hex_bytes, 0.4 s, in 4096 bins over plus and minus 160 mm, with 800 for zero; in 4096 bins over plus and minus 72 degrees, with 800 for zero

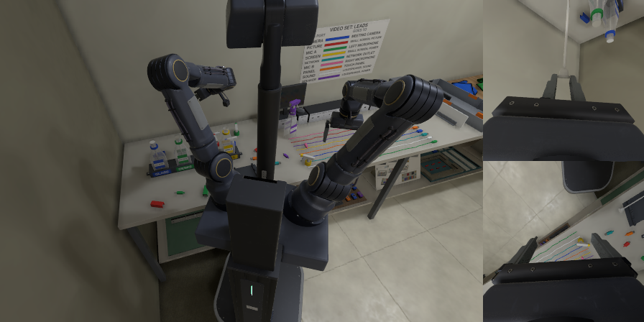R 385 651 798, 0 100 0, -97 0 24, 110. L -225 561 1031, -68 57 45, -55 0 -83, 24. Base. Camera 970, -2 69 73, 100 3 0

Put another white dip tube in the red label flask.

8008008008008008000008EC7FC8C97FB7F6805CBD800800800
